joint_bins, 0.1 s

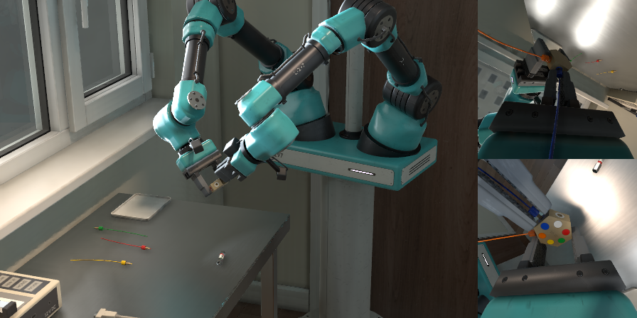R joints -13 53 81 27 46 -66, 686 -8 896, -2 63 -77, 87 -37 -33, 45. L joints -9 50 76 37 54 -77, 704 34 944, 1 -76 -65, 89 30 -34, 8. Camera 2128 1088 1611, -77 -55 -34, -57 82 -2

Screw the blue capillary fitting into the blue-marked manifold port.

128 128 128 128 128 128 94 127 127 130 127 127 90 0
